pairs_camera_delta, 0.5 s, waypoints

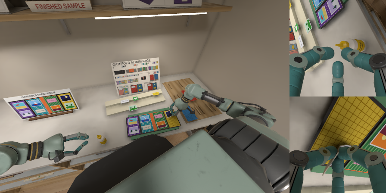R 217 128 734, -31 70 65, -92 -5 -38, 1, tips 0 -10 145, 6 4 144, -7 4 144. L -302 216 485, 60 11 79, 24 92 -31, 14, tips 0 15 147, 13 -7 147, -14 -7 147. Base. Head -29 49. Camera 686, 0 -66 -75

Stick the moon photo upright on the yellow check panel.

R: position x=+0 y=+12 z=+14 rotation rx=+3.2 ry=+11.5 rz=-10.1 grip=-1 thumb thumb_x=+0 thumb_y=+2 thumb_z=-1 index index_x=-2 index_y=-1 index_z=-1 middle middle_x=+1 middle_y=-1 middle_z=-1 | L: position x=+0 y=+0 z=+0 rotation rx=+0.0 ry=+0.1 rz=+0.0 index index_x=+0 index_y=+0 index_z=+0 middle middle_x=+0 middle_y=+1 middle_z=+0 | base forward=+0 left=+0 turn_left=+0.0
